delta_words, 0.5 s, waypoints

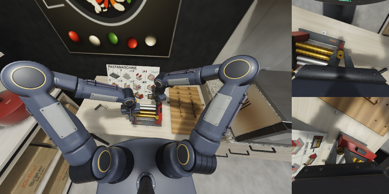R 86 617 391, -1 100 -1, 46 0 -89, 23. L -91 617 279, 0 100 0, -99 0 -12, 23. Base. Head -3 55. Camera 1595, 0 82 57, 100 0 0

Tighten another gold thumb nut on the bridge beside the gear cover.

R right 1 ccw 17 open 12 L left 2 down 1 ccw 17 open 12 B500500500 E500500
